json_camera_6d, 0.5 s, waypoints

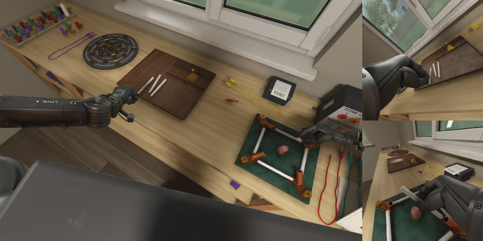R 464 75 603, -69 49 53, -20 -84 51, 7, tips 13 29 105, 20 48 106, 5 49 105, -8 35 48, -18 35 43. L -187 -82 625, 7 18 98, -20 97 -16, 0, tips 13 -35 105, 20 -42 105, 6 -42 105, -8 -35 51, -18 -34 47. Base. Head 12 60. Camera 694, 0 -50 -87
{"right": {"position": [0.464, 0.075, 0.603], "rotation": [-0.697, -0.240, -0.676, -0.205, -0.837, 0.508], "gripper": 0.007, "thumb": [0.013, 0.029, 0.105], "index": [0.020, 0.048, 0.106], "middle": [0.005, 0.049, 0.105], "ring": [-0.008, 0.035, 0.048], "little": [-0.018, 0.035, 0.043]}, "left": {"position": [-0.187, -0.082, 0.625], "rotation": [0.978, 0.181, -0.105, -0.196, 0.967, -0.165], "gripper": 0.000, "thumb": [0.013, -0.035, 0.105], "index": [0.020, -0.042, 0.105], "middle": [0.006, -0.042, 0.105], "ring": [-0.008, -0.035, 0.051], "little": [-0.018, -0.034, 0.047]}, "base": [0.000, 0.000, 0.000], "head": [0.211, 1.047]}

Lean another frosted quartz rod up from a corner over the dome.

{"right": {"position": [0.469, 0.077, 0.609], "rotation": [-0.667, -0.224, -0.711, -0.232, -0.844, 0.483], "gripper": 0.000, "thumb": [0.014, 0.038, 0.102], "index": [0.019, 0.043, 0.104], "middle": [0.005, 0.046, 0.104], "ring": [-0.008, 0.035, 0.048], "little": [-0.018, 0.035, 0.043]}, "left": {"position": [-0.187, -0.082, 0.625], "rotation": [0.978, 0.181, -0.105, -0.196, 0.966, -0.166], "gripper": 0.000, "thumb": [0.013, -0.039, 0.103], "index": [0.019, -0.040, 0.105], "middle": [0.005, -0.040, 0.104], "ring": [-0.008, -0.035, 0.050], "little": [-0.018, -0.034, 0.047]}, "base": [0.000, 0.000, 0.000], "head": [0.212, 1.047]}
